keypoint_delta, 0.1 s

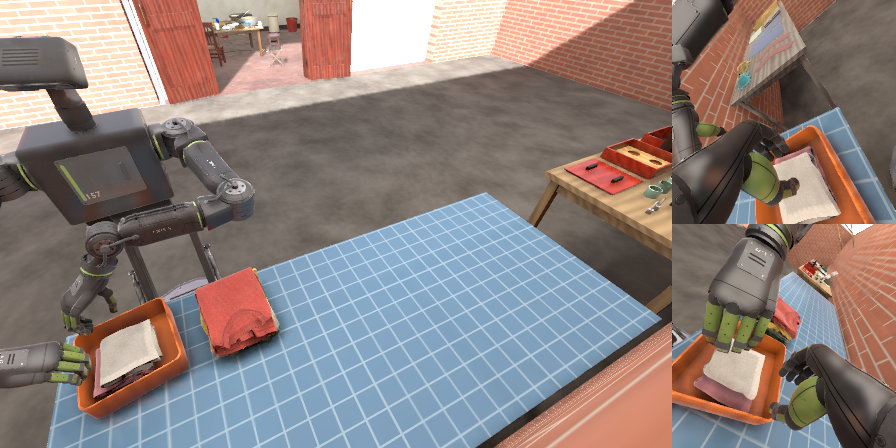R -563 662 263, 4 100 8, 90 -7 43, 39, tips 14 20 124, 21 74 125, 4 74 125, -13 75 122, -27 77 109. L -577 673 400, 6 100 -4, 75 -2 66, 39, tips 15 -20 124, 21 -74 125, 4 -74 125, -12 -74 122, -27 -76 109. Base. Camera 1607, 0 68 74, 100 0 0

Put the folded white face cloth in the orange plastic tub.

R499491495487498496501503487t500499500i500500500m500500500r500500500l500500500 L520490509495500512497500497t500500500i500500500m500500500r500500500l500500500 B500500500
